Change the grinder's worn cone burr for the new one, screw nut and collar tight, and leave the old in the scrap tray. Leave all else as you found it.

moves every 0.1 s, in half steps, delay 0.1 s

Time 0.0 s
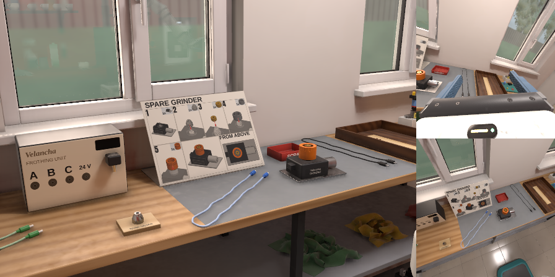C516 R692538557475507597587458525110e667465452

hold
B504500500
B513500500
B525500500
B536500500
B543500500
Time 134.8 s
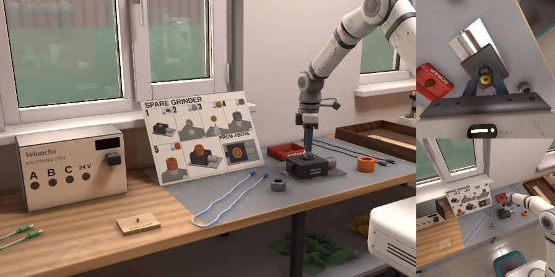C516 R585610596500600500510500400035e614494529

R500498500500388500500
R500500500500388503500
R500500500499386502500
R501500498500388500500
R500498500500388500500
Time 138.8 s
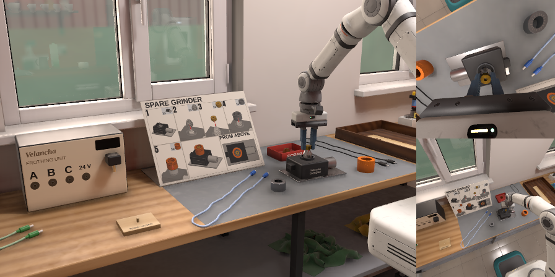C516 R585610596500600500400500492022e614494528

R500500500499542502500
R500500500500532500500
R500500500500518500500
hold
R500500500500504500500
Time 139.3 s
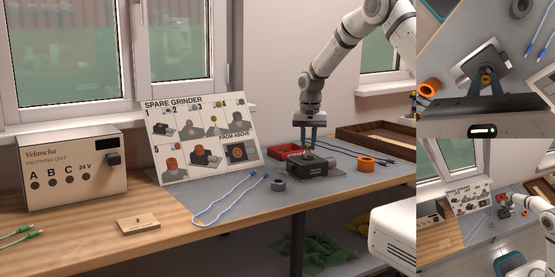C516 R586610596500600500401500514021e614494529

hold
hold
hold
R500500500500502500520
hold
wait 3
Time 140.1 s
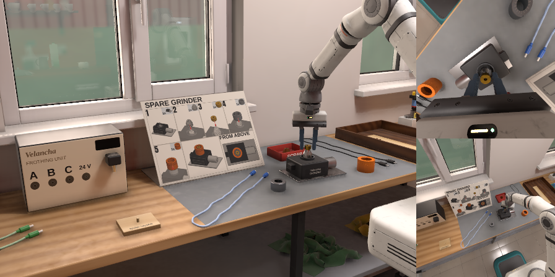C516 R585610596500600500401500515039e614494529

hold
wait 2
R498492499
R498482499500498500500
R498470496502492501500
R495464493503482500533
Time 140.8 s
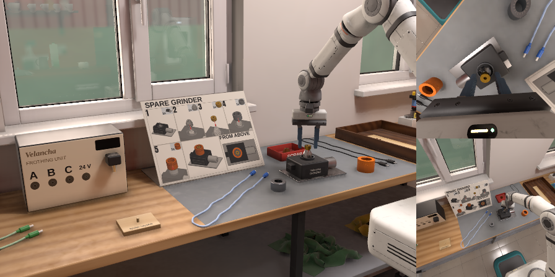C516 R585608596500600500401500514041e615494528

R487464487507460498500
R479472478511436496500
R472482470517414495500
R469492465519400492500
R467498464520394488500
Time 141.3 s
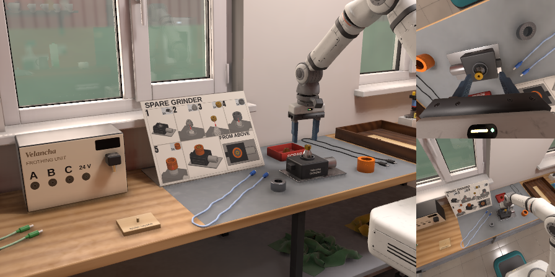C516 R580601590500599511410505457072e614486518

R465500464520392485500
R465500464519392482500
R465502464519392479500
R466506466521394476500
R468512467523396475500
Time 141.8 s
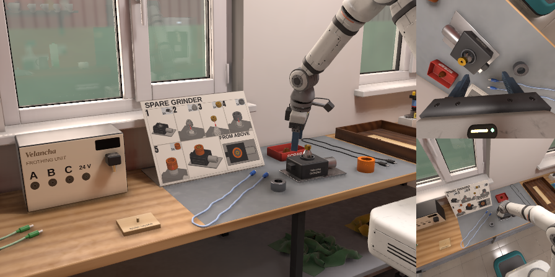C516 R571601582498596528483527405074e611482509

R469518468522398472500
R469522468523398467500
R469526468523400465500
R469526468524402463500
R468526470527402460500
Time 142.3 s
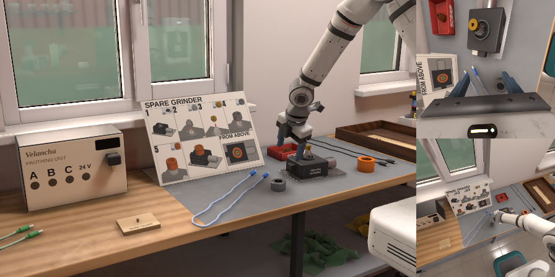C516 R563607574493590543569535437074e605482505

R468526470528404458500
R469528468529408457500
R472528470529414457500
R475530477524428463500
R480532484518446471500
